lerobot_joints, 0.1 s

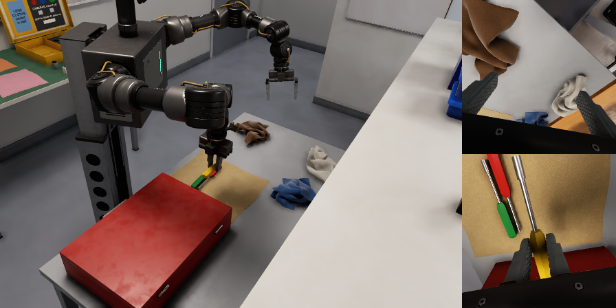R joints 106 30 -113 131 -69 2 121, 402 -204 131, -2 0 -100, 92 -40 -2, 21. L joints 104 38 -106 83 -66 15 46, 633 277 192, 17 -26 -95, 99 0 17, 110. Torso joints 730. Base. Camera 532 -1192 941, -6 80 -60, 99 12 7
{"right_j1.pos": 106.0, "right_j2.pos": 30.2, "right_j3.pos": -113.4, "right_j4.pos": 130.5, "right_j5.pos": -69.3, "right_j6.pos": 1.9, "right_j7.pos": 121.1, "right_grip.pos": 19, "left_j1.pos": 103.6, "left_j2.pos": 38.2, "left_j3.pos": -106.0, "left_j4.pos": 82.6, "left_j5.pos": -65.8, "left_j6.pos": 15.2, "left_j7.pos": 46.5, "left_grip.pos": 100, "t1.pos": 729.8, "forward.pos": 0.0, "left.pos": 0.0, "turn_left.pos": 0.0}

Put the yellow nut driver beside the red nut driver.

{"right_j1.pos": 101.6, "right_j2.pos": 26.4, "right_j3.pos": -113.8, "right_j4.pos": 130.4, "right_j5.pos": -68.6, "right_j6.pos": -2.8, "right_j7.pos": 124.5, "right_grip.pos": 0, "left_j1.pos": 103.5, "left_j2.pos": 38.2, "left_j3.pos": -106.0, "left_j4.pos": 82.6, "left_j5.pos": -65.8, "left_j6.pos": 15.3, "left_j7.pos": 46.4, "left_grip.pos": 100, "t1.pos": 729.7, "forward.pos": 0.0, "left.pos": 0.0, "turn_left.pos": 0.0}
